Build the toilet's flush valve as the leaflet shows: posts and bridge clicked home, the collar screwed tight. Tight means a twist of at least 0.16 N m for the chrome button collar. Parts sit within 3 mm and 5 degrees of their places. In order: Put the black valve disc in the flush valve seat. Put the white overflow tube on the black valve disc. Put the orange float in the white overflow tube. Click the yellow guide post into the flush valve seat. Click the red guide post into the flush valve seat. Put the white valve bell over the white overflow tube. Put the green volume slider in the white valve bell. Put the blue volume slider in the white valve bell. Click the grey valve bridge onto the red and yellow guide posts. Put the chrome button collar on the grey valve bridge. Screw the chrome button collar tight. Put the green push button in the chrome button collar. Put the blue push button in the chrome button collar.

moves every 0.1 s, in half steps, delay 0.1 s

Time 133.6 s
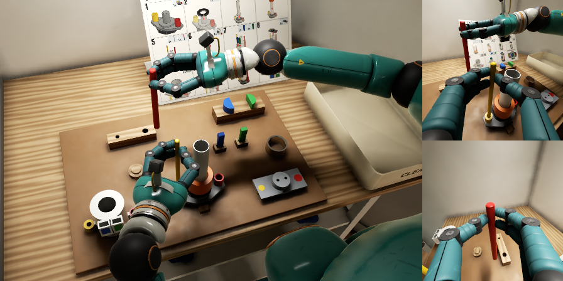C552 R482629393403520488488499599008t500485644i512510646m488510646e611621386 L493639356521519596598501478002t500510645i512491646m488490646e499670240

R578470439498486499500
R579480437498486499500e578476483
R581486437500486500500e576484476
R580500439500488500500
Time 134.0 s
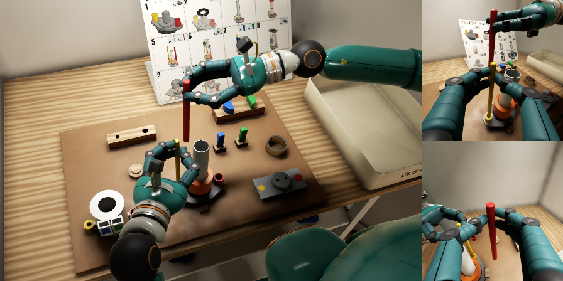C552 R500624379404521479478500598008t500485644i512510646m488510646e628614384 L493639356521519596598501478002t500510645i512491646m488490646e499670240

R576514440499488502500
R560536451499488502500
R542552469499490502500
R521550485
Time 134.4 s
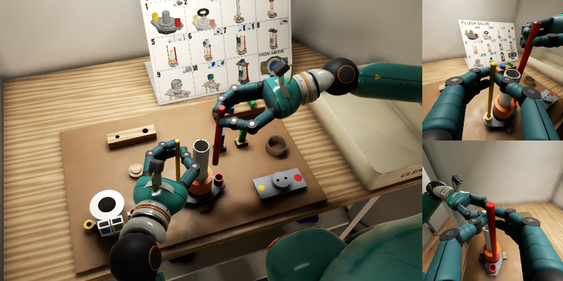C552 R515629367407520471470500595008t500485644i512510646m488510646e643617375 L494639355521519596598501478002t500510645i512491646m488490646e499670241

R506538496
R498522499500498500500
hold
R500500500
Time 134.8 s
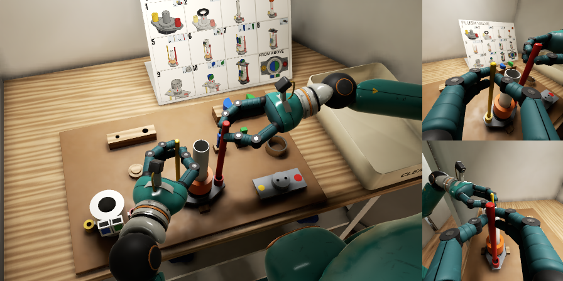C552 R516636366407519469468500595008t500485644i512510646m488510646e645626370 L493639356521519596598501478002t500510645i512491646m488490646e499670241

hold
hold
R499504502501500498500
R501510503
R501514503501500498500
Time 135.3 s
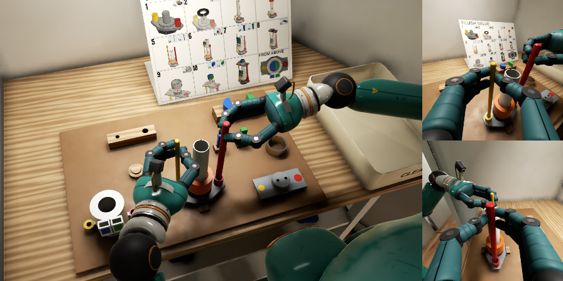C552 R516636366407520469468500595008t500485644i512510646m488510646e644626371 L493639356521519596598501478002t500510645i512491646m488490646e499670241

R500516500
R500516500
R500516500t500519492i500484493
R500510500
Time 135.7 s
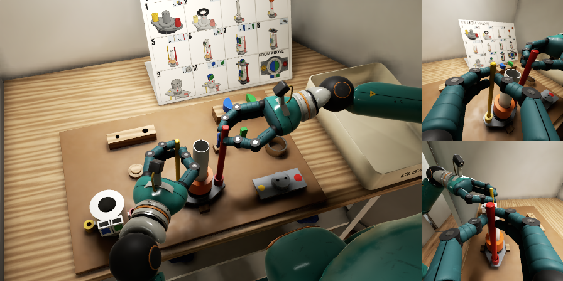C552 R517639366407521469468500595008t500485644i512510646m488510646e644627370 L493639356521519596598501478002t500510645i512491646m488490646e499670241

hold
hold
R500506500t500522489i500481490m500481491 L500508500t500479489i500521490m500519491
R500514500t500530482i500474485m500475486 L500514500t500471482i500527484m500525486
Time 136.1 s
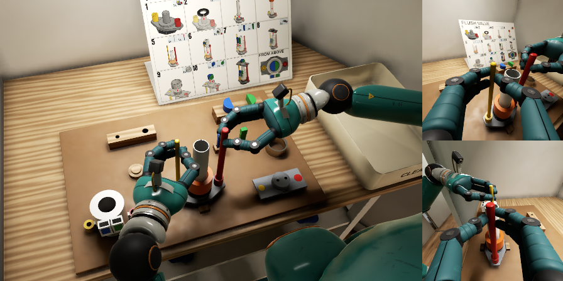C552 R517641366407521469468500595008t500485645i512510646m488510646e644628369 L493639356521519596598501478002t500510645i512491646m488490646e499670241

R500516500t500532481m500474486 L500516500t500470481i500528484m500526485
R500516500i500473485 L500514500t500469481
R499516502 L500516500i500528484
R500518500 L501518498
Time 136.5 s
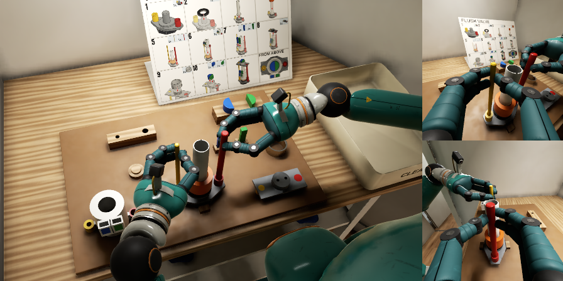C552 R517644366407521469468500595007t500486644i512509646m488510646e644631368 L493642356521519596598501479001t500509645i512491646m488490646e499670239

R500520500 L501520498
R500524500 L500524500e511502494
R502524501t500532480i500474486 L499524502
L500522500496500500500t500468478i500527485m500525486
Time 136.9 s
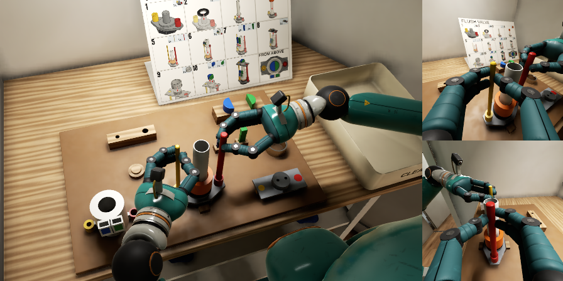C552 R516645366407520469468499595007t500486644i512509646m488510646e643633367 L493643355521518596598502479001t500509645i512491646m488490646e500670238

R499516502 L500516500
R499510502e503488510 L499510502
R501506503e503486508 L497506501
R501502503e502490505 L498502499
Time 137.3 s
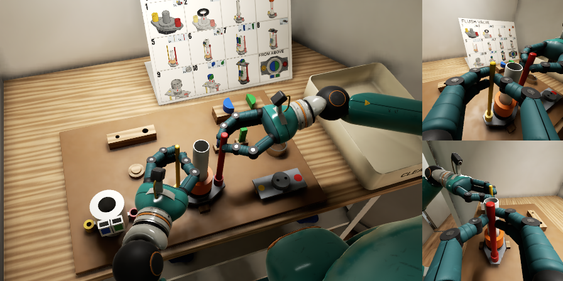C552 R517645366407520469468500595007t500486644i512509646m488510646e643632367 L494643355520518596598502479001t500509644i512491646m488489646e501671238

R500502500e502496501
hold
hold
Rt500517492i500486494m500486494 Lt500483491i500515494m500514494
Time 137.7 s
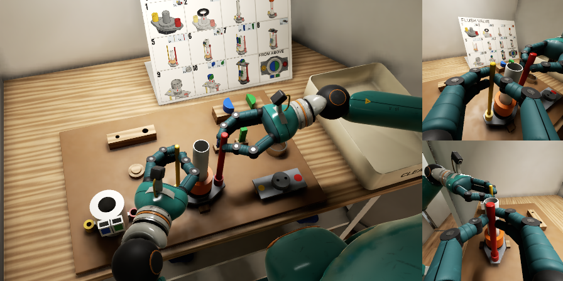C552 R517645366407521469468500595007t500486644i512509646m488510646e644631368 L493643355520519596598502479001t500509644i512491646m488489646e500671238

Rt500500499i500499500m500499500 Lt500499500i500501500m500501500
Rt500499500i500501500m500501500 Lt500501500i500499500m500499500
Rt500498500i500503500m500503500 L500504500t500502500i500498500m500498500
Rt500497500i500504500m500504500 Lt500503499i500497499m500497499
Rt500492500i500511500m500510500 Lt500508500i500491499m500492500
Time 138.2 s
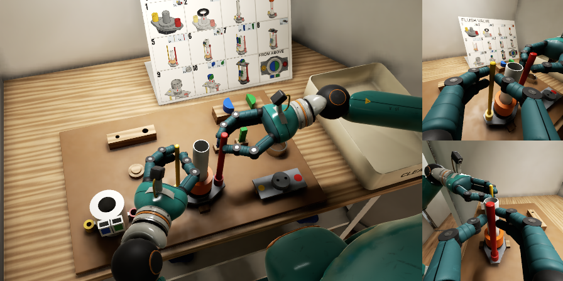C552 R517645366407521469468500595012t500483645i512512647m488512646e644631368 L493643355520519596598502479007t500512645i512488647m488487646e500671238

Rt500491501i500511500m500510500 Lt500518500i500483499m500483500
Rt500495501 Lt500524501i500477500m500477501
Ri500504500 Lt500527500i500474500m500473500
Lt500528500i500473500m500472500
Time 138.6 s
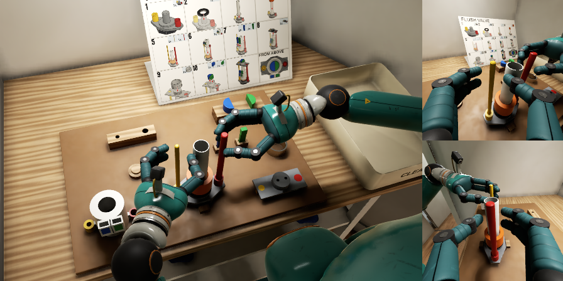C552 R517645366407521469468500595030t500475645i512522647m488522646e644631368 L493643355521519596598502479044t500531645i512470646m488469647e500671238

Li500480500m500481500
hold
hold
Li500498500
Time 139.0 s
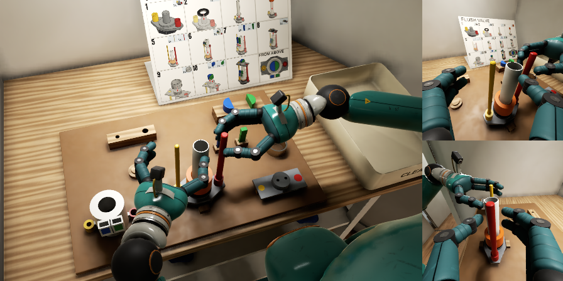C552 R517645366407521469468500595031t500475646i512523647m488523646e644631368 L493643355521519596598502479090t500554645i512447647m488447647e500671238

hold
hold
R511498504 L497498490
R530494510 L493494469
R543492515496502494500 L488490454496500505500
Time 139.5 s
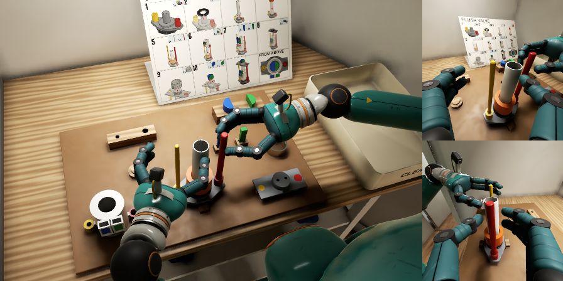C552 R518645367407521469468500595031t500475646i512523647m488523646e645630367 L493643354521519596598502479091t500555645i512446647m488446647e500671238

R547492517491504486500 L482488448491502512500
R539494520482506476500 L477490454481506520500e451490487
R526500521473512466500 L470496467471508529500
R517502522471516458500 L465498480466510536500
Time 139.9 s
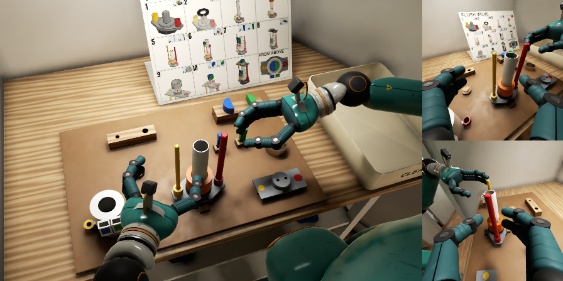C552 R528643371410531470473513595031t500475646i512523647m488523646e652621367 L489641343520532593596511475091t500555645i512446647m488446647e494670232

R511504522470516456500 L463500485466514538500
R508506523469520458500 L463500490464518535500e410446537
R507506524471524458500 L464502494464518535500e418442543
R506506524475526460500 L465504497465520534500e427438544
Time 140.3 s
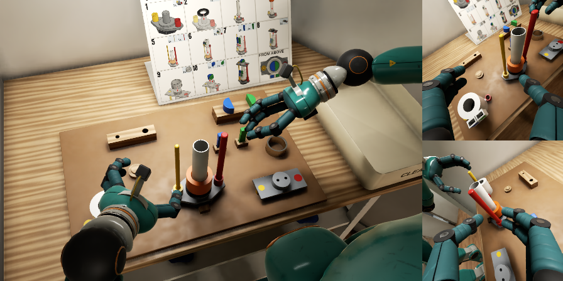C552 R530644376419552473496540591031t500475646i512523647m488523646e649598375 L481642340516560579587529461091t500555645i512446647m488446647e474660238

R506508524476528458500 L465508497462522530500e434434542
R504508523476528458500 L466508499463524528500e442432544
R502510522477530461500 L467510502463528528500e440422538
R500512522481534462500 L467514502462528526500e435410532
